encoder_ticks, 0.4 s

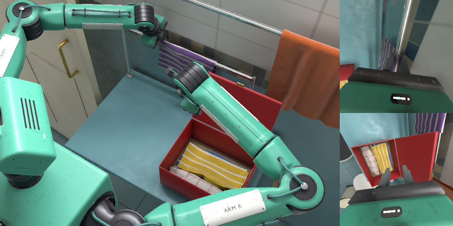R joints 99 47 -83 120 -97 93 -19, 546 -182 377, 34 0 -94, 94 3 34, 35. L joints 101 24 -105 78 80 -66 -31, 781 119 299, 45 -1 -89, 89 3 45, 17. Torso joints 689. Base. Camera -87 -480 1328, 48 31 -82, 53 -85 -1
3171,2583,1106,3417,939,3102,1832,35,3196,2323,854,2931,2953,1299,1696,17,689,0,0,2048

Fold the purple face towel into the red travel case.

3185,2487,1109,3347,916,3109,1855,35,3195,2359,857,2947,2950,1300,1677,15,689,0,0,2048
